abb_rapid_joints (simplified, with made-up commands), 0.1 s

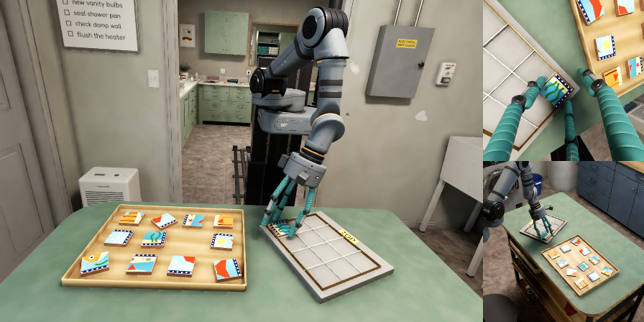R joints 41 -63 50 122 118 -28 75, 507 -86 47, 14 -35 -93, 35 -86 38, 76. Torso joints 869. Base. Camera 1117 -240 475, -93 6 -37, 4 100 6
MoveAbsJ [40.7,-63.3,49.5,121.9,117.9,-27.5,74.6], v10, fine, tool0;
g_MoveTo 75.5;
Set_torso [868.9];
Set_base [0.0,0.0,0.0];

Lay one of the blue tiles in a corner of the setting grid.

MoveAbsJ [40.3,-62.9,49.0,122.3,118.3,-27.6,74.2], v20, fine, tool0;
g_MoveTo 77.5;
